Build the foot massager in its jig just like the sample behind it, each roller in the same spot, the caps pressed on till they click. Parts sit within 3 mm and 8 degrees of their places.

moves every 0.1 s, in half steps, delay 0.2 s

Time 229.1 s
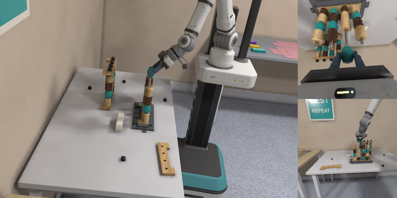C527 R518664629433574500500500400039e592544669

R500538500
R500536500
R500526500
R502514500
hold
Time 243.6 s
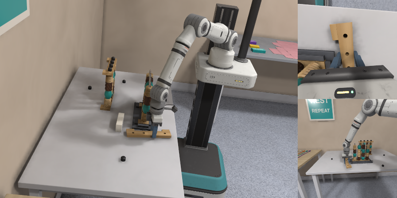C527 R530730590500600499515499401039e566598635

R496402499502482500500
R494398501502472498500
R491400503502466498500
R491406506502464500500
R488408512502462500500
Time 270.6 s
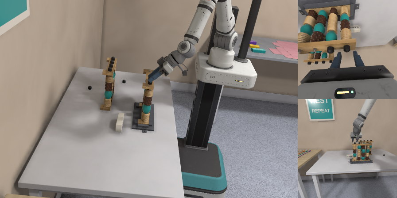C527 R517665616433574499500499400038e591548662

R419474555498484510500
R410490561498482510500
R410496561498480510500
R408498561500480510500
R408498559500482510500
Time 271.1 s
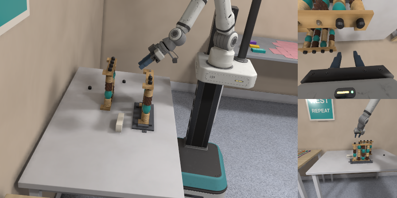C527 R501655626429570491512498401038e588544674

R411498557501484508500
R413500556503484509500
R415500554503484509500
R420502551503486507500
R422502551503486507500
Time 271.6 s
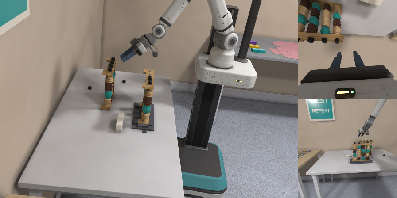C527 R480654641426565480526500403038e575547683

R422502549505486507500
R424504550505486505500
R425502548505488505500
R422502549505488507500
R422504549505488507500
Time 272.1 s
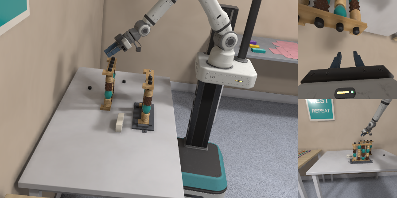C527 R457655656426561472539505408038e563553691

R420506549505486505500
R420508551505486505500
R419514555506486503500
R421528555506486501500
R427546556506486499500
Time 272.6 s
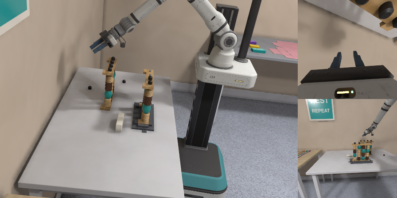C527 R436657669427559466549512414038e551564699

R437564556505488495500
R452580552503488492500
R471592550501488492500
R488600545500490490500
R505600543500490490500
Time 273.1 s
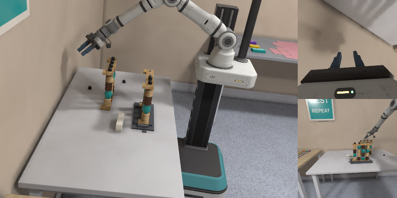C527 R420668683432562461558514420038e536583708

R519600542500490488500
R533596542500490488500
R543592542500490488500
R548582537500492488500
R547568531500494490500
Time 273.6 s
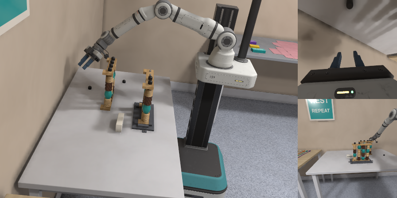C527 R421697696444569455568507427038e529602716

R541550521499494492500
R534536516501496494500
R521522510501496496500
R510508504
R502502500500500498500
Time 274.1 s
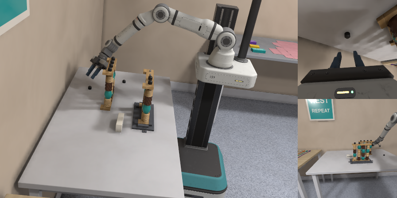C527 R432714703453574452573501431038e528608722

hold
hold
hold
R498518498
R497538495
